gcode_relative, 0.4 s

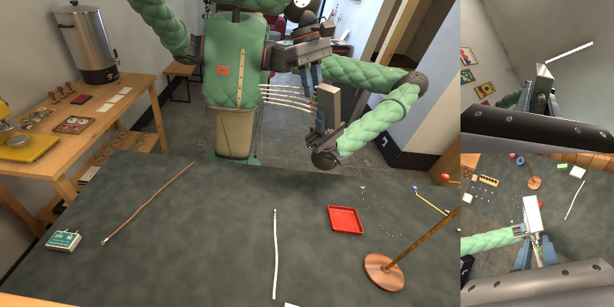R 659 285 1162, 27 34 -90, 60 -79 -11, 21. L 683 323 1120, 18 -32 93, -59 72 36, 22. Camera 1231 133 1407, -75 -8 -65, -14 99 3

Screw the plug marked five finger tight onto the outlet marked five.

T1 G91 G1 X0.9 Y-0.7 Z0.3 A0.0 B0.0 C0.0 S0.3
T2 G91 G1 X0.0 Y0.1 Z0.0 A0.0 B0.0 C0.0 S0.1
